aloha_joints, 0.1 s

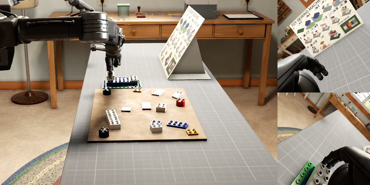R joints 95 23 -108 93 101 -37 -12, 507 43 54, 0 -1 -100, 24 97 -1, 58, tips 11 2 105, 20 72 106, 5 72 105, -8 35 47, -18 35 42. L joints 122 81 -110 119 77 -69 41, 483 340 202, 0 0 -100, -100 1 0, 44, tips 13 -11 104, 20 -67 105, 5 -67 105, -9 -34 55, -18 -32 50. Torso joints 640. Base. Camera 75 -1644 565, 30 90 -32, 95 -31 0
[2.136, 1.408, -1.913, 2.080, 1.347, -1.206, 0.712, 0.54, 0.013, -0.011, 0.104, 0.020, -0.067, 0.105, 0.005, -0.067, 0.105, -0.009, -0.034, 0.055, -0.018, -0.032, 0.050, 1.651, 0.398, -1.892, 1.615, 1.759, -0.644, -0.207, 0.72, 0.011, 0.002, 0.105, 0.020, 0.072, 0.106, 0.005, 0.072, 0.105, -0.008, 0.035, 0.047, -0.018, 0.035, 0.042, 0.640, 0.000, 0.000, 0.000]

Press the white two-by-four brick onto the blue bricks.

[2.136, 1.408, -1.914, 2.080, 1.347, -1.206, 0.712, 0.54, 0.013, -0.011, 0.104, 0.020, -0.067, 0.105, 0.005, -0.067, 0.105, -0.009, -0.034, 0.055, -0.018, -0.033, 0.049, 1.650, 0.391, -1.903, 1.615, 1.739, -0.630, -0.175, 0.53, 0.013, 0.032, 0.101, 0.019, 0.057, 0.104, 0.004, 0.055, 0.102, -0.008, 0.036, 0.046, -0.018, 0.035, 0.042, 0.640, 0.000, 0.000, 0.000]
